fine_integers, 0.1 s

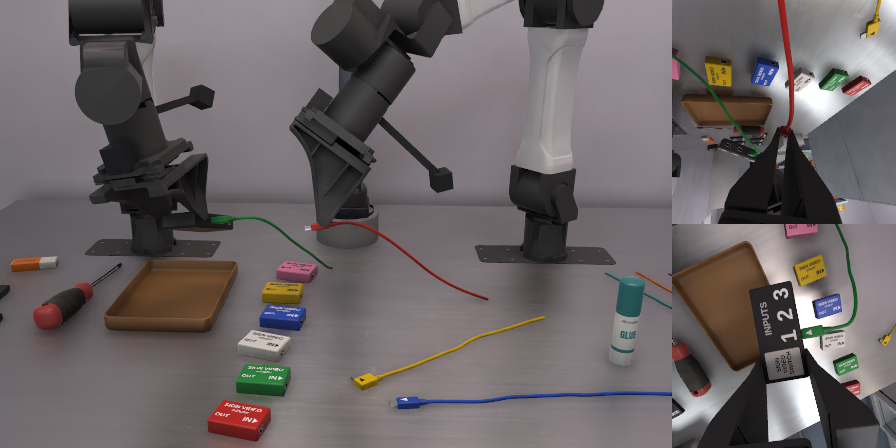R 294 -178 138, -6 21 -98, 22 96 19, 43. L 302 -11 139, 27 -58 -77, 96 11 25, 10. Camera 1056 42 396, -94 -5 -33, -6 100 0
29387,-17835,13814,-3293,-30201,-3097,4325,30243,-1143,13855,17265,17806,-3167,974

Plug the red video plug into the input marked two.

29388,-17832,13834,-3287,-30212,-3104,3325,28309,-4095,15385,19488,15645,-3116,0
